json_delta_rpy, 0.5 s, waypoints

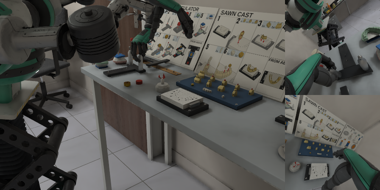R 551 8 240, 0 0 -100, 100 0 0, 96, tips 15 -12 123, 21 106 124, 4 106 125, -13 107 122, -28 104 102. L 472 365 66, -1 -1 -100, 79 61 -1, 11, tips 20 -34 123, 24 -59 124, 5 -61 125, -10 -41 57, -21 -41 52. Base. Camera 400 -904 428, 5 92 -39, 100 -8 -5

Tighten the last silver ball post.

{"right": {"position": {"x": -0.4, "y": -0.4, "z": 0.2}, "thumb": {"thumb_x": -0.1, "thumb_y": 0.0, "thumb_z": 0.0}}, "left": {"position": {"x": 0.1, "y": 0.3, "z": 0.6}, "rotation": {"roll": -0.1, "pitch": 0.0, "yaw": -3.3}, "grip": 0.00, "thumb": {"thumb_x": -9.6, "thumb_y": -21.2, "thumb_z": -9.1}, "index": {"index_x": -1.6, "index_y": 9.2, "index_z": -3.5}, "middle": {"middle_x": 0.3, "middle_y": 11.1, "middle_z": -4.9}, "ring": {"ring_x": 0.2, "ring_y": -2.7, "ring_z": -1.7}, "little": {"little_x": 0.5, "little_y": 0.2, "little_z": 0.0}}}
